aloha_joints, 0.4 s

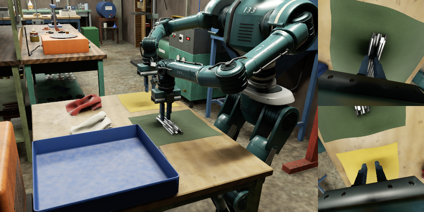R joints 67 56 -83 114 73 -84 -33, 398 -235 91, -1 0 -100, 100 1 -1, 24. L joints 64 10 -88 86 64 -86 -14, 414 -23 38, 0 0 -100, -100 2 0, 15. Torso joints 435. Base. Camera 873 958 518, -37 -85 -37, -92 40 2
[1.117, 0.176, -1.531, 1.509, 1.125, -1.506, -0.247, 0.14, 1.161, 0.979, -1.446, 1.986, 1.280, -1.473, -0.572, 0.22, 0.435, 0.000, 0.000, 0.000]

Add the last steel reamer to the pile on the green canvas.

[1.125, 0.180, -1.524, 1.523, 1.132, -1.518, -0.242, 0.14, 1.161, 0.979, -1.446, 1.986, 1.280, -1.473, -0.571, 0.22, 0.435, 0.000, 0.000, 0.000]
